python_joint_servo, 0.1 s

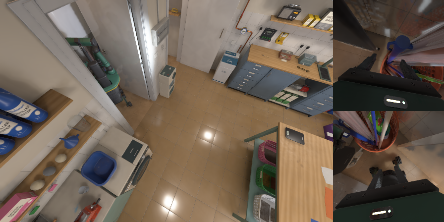R joints -23 20 -8 131 6 29 20, 372 -110 679, 0 0 -100, -17 -98 0, 40. L joints -10 73 13 78 -57 29 94, 591 79 477, 24 15 -96, 52 -86 0, 82. Torso joints 416. Base. Camera -1878 -38 2335, 38 -29 -88, -59 -81 1
right.servo_j([-0.405, 0.356, -0.143, 2.283, 0.101, 0.506, 0.356])
right.gripper.move(0.040)
left.servo_j([-0.171, 1.269, 0.229, 1.366, -0.996, 0.503, 1.649])
left.gripper.move(0.082)
torso.move(0.416)
base.move(0.000, 0.000, 0.000)

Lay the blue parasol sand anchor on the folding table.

right.servo_j([-0.405, 0.356, -0.143, 2.282, 0.102, 0.507, 0.355])
left.servo_j([-0.358, 1.395, 0.035, 1.278, -1.092, 0.405, 1.916])
base.move(0.000, 0.000, -0.001)
